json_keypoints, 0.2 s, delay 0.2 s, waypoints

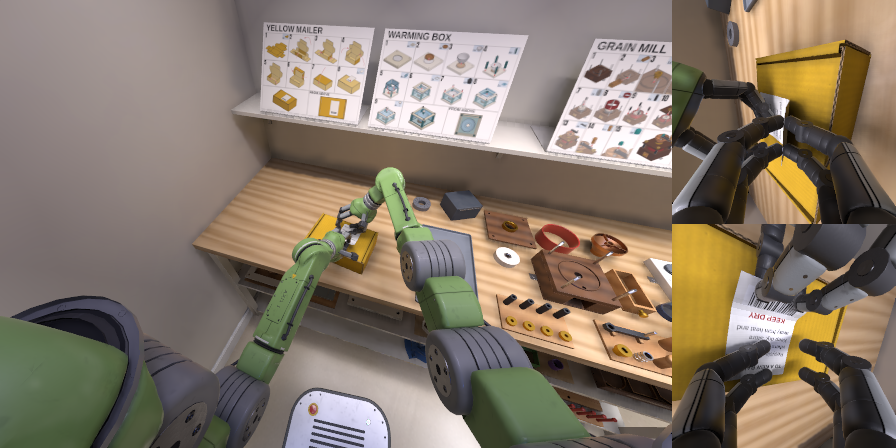R 664 74 101, -1 50 -87, 1 87 50, 31, tips 19 -22 145, 18 25 147, -18 25 147, -18 -22 145. L 586 75 108, 74 -21 -64, -62 18 -77, 0, tips 18 7 146, 18 -7 147, -18 -8 147, -18 6 146. Base. Head 10 48. Camera 108 14 734, 66 12 -74, 18 -98 0
{"right": {"points": [664.5, 13.5, 204.4, 663.4, 51.8, 87.9, 663.9, 95.6, 113.2], "thumb": [18.9, -21.8, 145.4], "index": [18.4, 24.7, 146.9], "middle": [-18.4, 24.8, 146.5], "ring": [-18.4, -22.2, 145.4]}, "left": {"points": [497.2, 100.2, 185.3, 579.6, 76.8, 100.6, 592.0, 73.2, 116.0], "thumb": [18.0, 7.0, 146.1], "index": [18.4, -6.9, 146.7], "middle": [-18.4, -7.7, 146.5], "ring": [-18.4, 6.0, 146.3]}, "base": [0.0, 0.0, 0.000], "head": [0.176, 0.839]}

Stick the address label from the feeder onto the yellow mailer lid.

{"right": {"points": [664.0, 12.0, 191.8, 661.2, 43.1, 71.0, 661.9, 102.1, 105.5], "thumb": [16.9, -38.9, 149.3], "index": [18.4, 24.7, 147.1], "middle": [-18.4, 24.9, 146.8], "ring": [-18.4, -34.3, 148.7]}, "left": {"points": [497.1, 100.9, 186.5, 579.8, 77.4, 102.1, 592.0, 73.9, 117.5], "thumb": [18.1, 4.0, 144.7], "index": [18.4, -3.1, 145.1], "middle": [-18.4, -3.7, 144.9], "ring": [-18.4, 1.7, 144.0]}, "base": [-0.2, 0.1, 0.000]}
